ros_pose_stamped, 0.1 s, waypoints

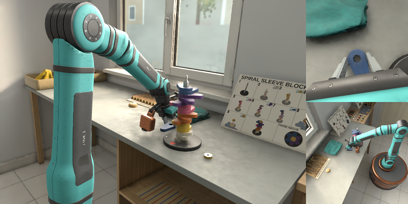R 671 169 19, 43 2 -90, 5 -100 0, 55. Base. Camera -186 -596 467, 66 70 -28, 73 -68 3
pose: {position: {x: 0.6714, y: 0.1695, z: 0.0192}, orientation: {x: -0.975, y: -0.024, z: -0.219, w: 0.004}}
gripper: {position: 0.0548}
base: {forward: 0.0000, left: 0.0000, turn_left: 0.000}

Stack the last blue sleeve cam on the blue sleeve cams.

pose: {position: {x: 0.6646, y: 0.1622, z: 0.1092}, orientation: {x: -0.975, y: 0.048, z: -0.216, w: -0.012}}
gripper: {position: 0.0489}
base: {forward: 0.0006, left: 0.0002, turn_left: -0.001}
